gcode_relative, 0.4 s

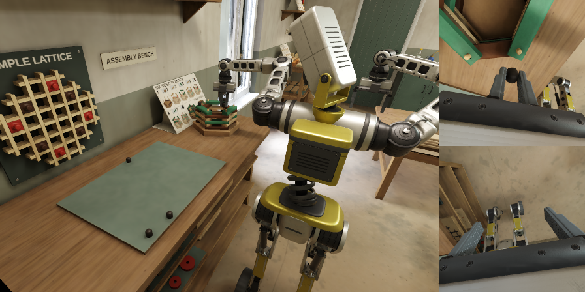R 378 -142 295, 0 0 -100, 0 -100 0, 110. L 317 529 198, -1 -1 -100, 19 -98 0, 21. Base. Camera -798 -18 632, 78 39 -49, 47 -88 3

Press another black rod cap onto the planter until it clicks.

T2 G91 G1 X99.4 Y-1.4 Z0.8 A0.2 B-0.2 C-8.5 S11.8
